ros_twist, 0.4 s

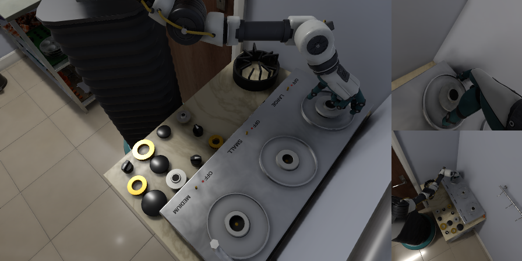R 656 -384 116, 2 -1 -100, 87 -50 2, 96, tips 15 -12 123, 23 105 124, 6 106 125, -10 40 66, -22 40 59. Base. Camera 299 -801 683, -6 53 -84, 99 -3 -9

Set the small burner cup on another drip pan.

twist: {linear: {x: -0.051, y: 0.109, z: 0.138}, angular: {x: 0.00, y: 0.00, z: 0.00}}
gripper: {position: 0.096}
thumb: {thumb_x: 0.000, thumb_y: 0.000, thumb_z: 0.000}
index: {index_x: 0.000, index_y: 0.000, index_z: 0.000}
middle: {middle_x: 0.000, middle_y: 0.000, middle_z: 0.000}
ring: {ring_x: 0.000, ring_y: 0.000, ring_z: 0.000}
little: {little_x: 0.002, little_y: -0.002, little_z: 0.001}
cmd_vel: {linear: {x: 0.000, y: 0.000}, angular: {z: 0.000}}
